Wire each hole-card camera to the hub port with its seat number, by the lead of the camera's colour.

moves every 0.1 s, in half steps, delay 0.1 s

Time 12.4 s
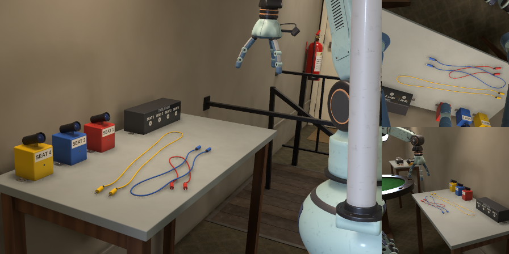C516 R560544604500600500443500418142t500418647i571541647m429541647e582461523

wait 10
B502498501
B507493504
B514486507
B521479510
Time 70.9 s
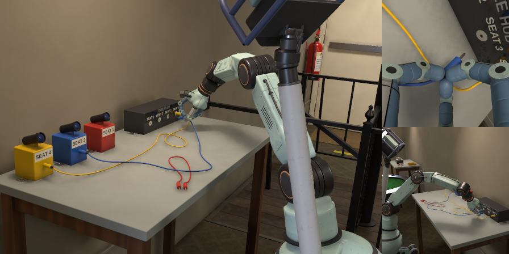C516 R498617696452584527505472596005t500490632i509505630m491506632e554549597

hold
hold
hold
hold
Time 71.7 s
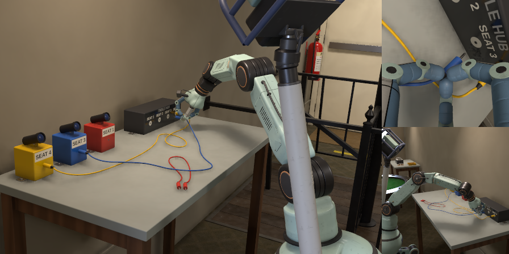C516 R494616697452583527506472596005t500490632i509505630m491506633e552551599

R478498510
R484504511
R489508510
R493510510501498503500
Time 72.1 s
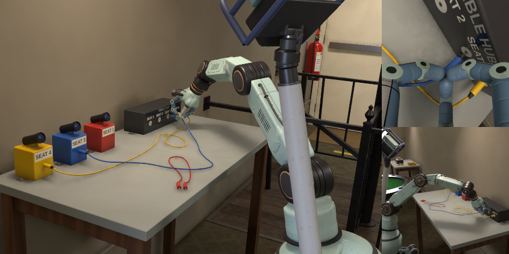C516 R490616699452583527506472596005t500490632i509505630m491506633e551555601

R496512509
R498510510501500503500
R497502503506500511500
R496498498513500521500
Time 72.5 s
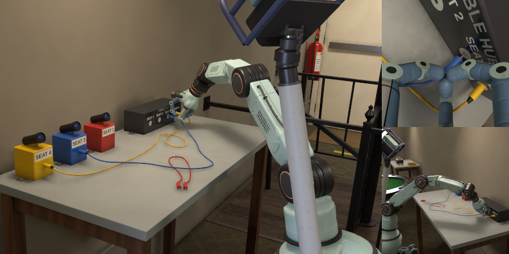C516 R489618701448581528506471595006t500489633i509505630m491506633e551555602

R497496497515500526500t500503498i499500500m504497497
R499498497513500525500m503498497
R500498500509500515500i500500501m503498498
R500498500
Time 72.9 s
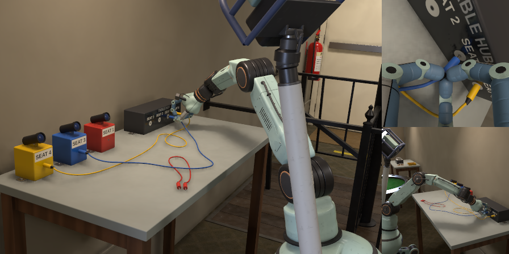C516 R489617701436568535512463592005t500490632i509505630m490506633e553550598

Rt500502499
hold
hold
hold
R495500502t500504497i498498498m505496496
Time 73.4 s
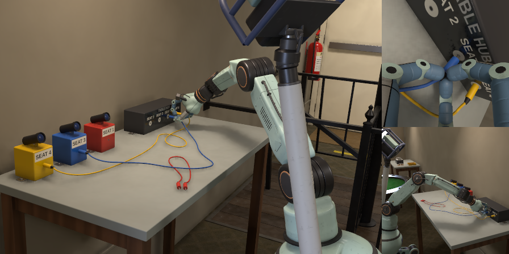C516 R489617701436568535512463592006t500490633i509506631m490506633e553550598

R489500504t500506496i495497496m508495494
R486500507t500507496i495497496m509494494
R486500507t500508495i494497496m510493492
R484500506t500509494i495497496m512492490
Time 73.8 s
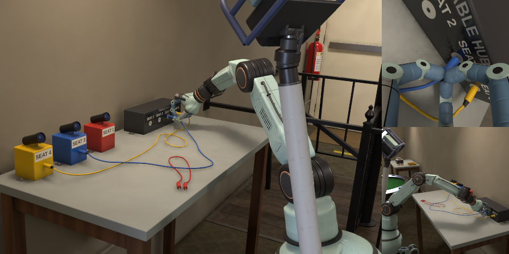C516 R487617701436568535512463592002t500490632i505503628m491507632e553551599

R483500508t500510493i494496495m514491489
R483500510t500512492i493496494m515490488
R480500511t500513491i492495493m516490486
hold
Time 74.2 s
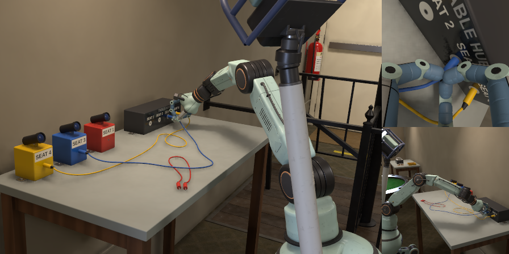C516 R487617702436569535511463592002t500489631i504502627m490506632e552552600

Rt500514492
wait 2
R487500505t500511495i496498497m513492491
R496500500t500509496i498499499m510494493
R501500498t500507497i500500501m508495495
R503500497t500505498i501500501m507495496
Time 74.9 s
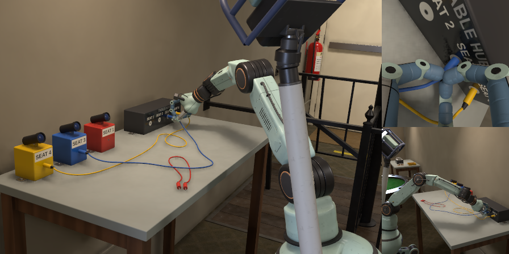C516 R487617701436568535512463592002t500490632i505503628m491507632e552551599

Rt500501498i504502501m503497497
R503500499t500493500i509505503m495501499
R503498497t500488502i512507504m490504500
R506498496t500488501i510506503m490505501
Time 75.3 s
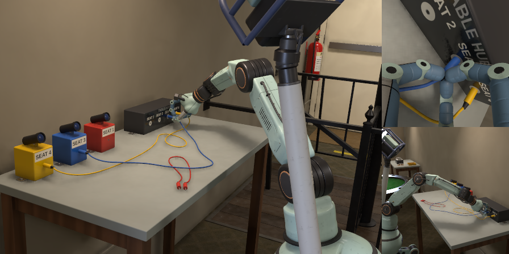C516 R487617701436568535511463592006t500489632i509505630m491507632e552551599

R508494497m494503501
R509490495t500498499
R512486492
R514484493
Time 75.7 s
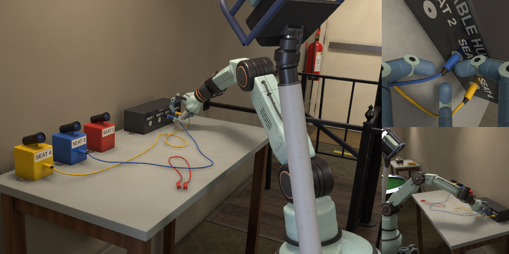C516 R489615700436568535512463592028t500478633i519511633m481511633e554549597

R509488495
hold
hold
hold
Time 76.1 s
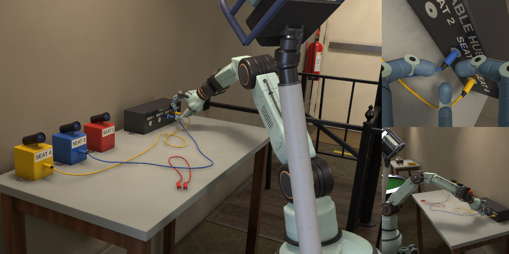C516 R491613699436568535512463592028t500478633i519511633m481511633e554548596

R502484481500494500500
R501466457501484498500
R504460427502472496500
R504464408502464495500
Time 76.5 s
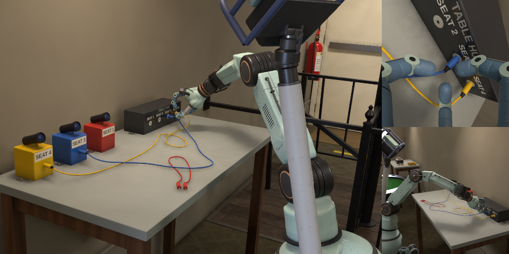C516 R491608690433569528500462593028t500478633i519511633m481511633e556543591

R502466396503458493500
R503470390503452493500
R504474386503450493500
R504478386503448493500
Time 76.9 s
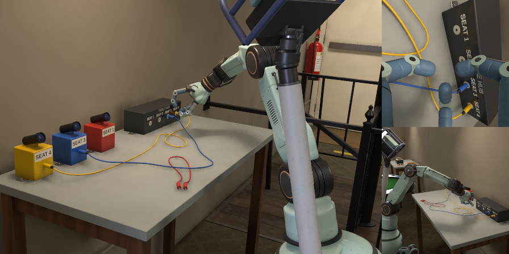C516 R492601666430571508468459586028t500478633i519511633m481511633e558535579

R502484385504446491500
R502488387504446491500
R501490384504444491500
R501494384501444492500
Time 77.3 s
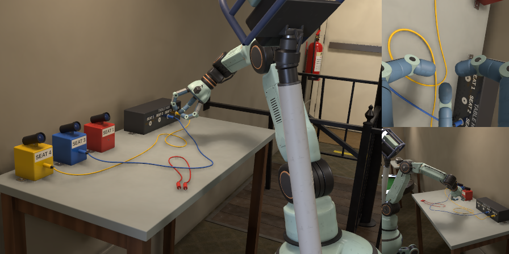C516 R492598640437576484435459564028t500478633i519511633m481511633e559530570

R502498387501444492500
R502500387504442491500
R501502384504444491500
R500506382504444491500
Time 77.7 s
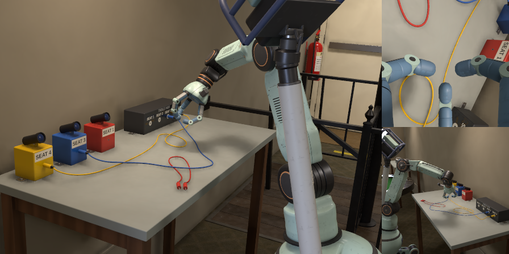C516 R493598614453580463413462531028t500478633i519511633m481511633e560527561

R499508384504444491500
R499510384504444491500
R501516384503446493500
R501520384503448493500
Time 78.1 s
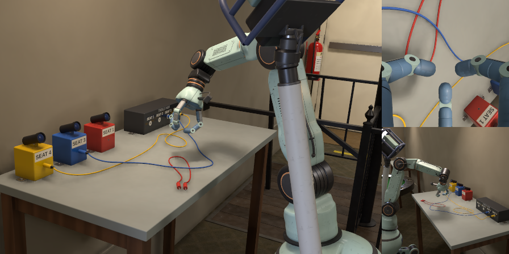C516 R494600588476584451406467491028t500478633i519511633m481511633e562525553

R500524386503450493500
R499526388503454493500
R500528395503460493500
R500528406502464495500
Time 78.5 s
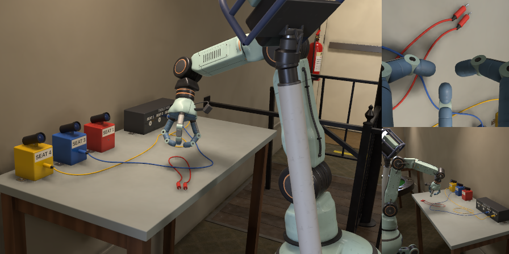C516 R495606564498586450413473458028t500478633i519511633m481511633e565524550

R499528428502472496500
R500528450501482498500
R501516474500490500500
R499504493
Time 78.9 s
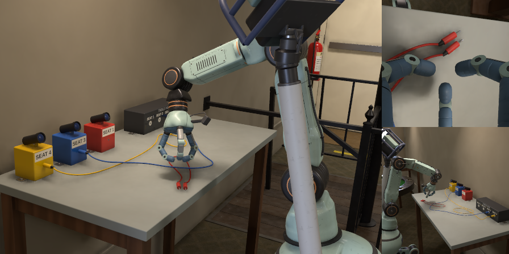C516 R495611552507587451420475445028t500478633i519511633m481511633e564524550

hold
hold
R498522484498498499500t500501500i499499500m501500500
R499544467t500506498i494496496m507496496
R503550464500498500500t500504500i497498500m503498500
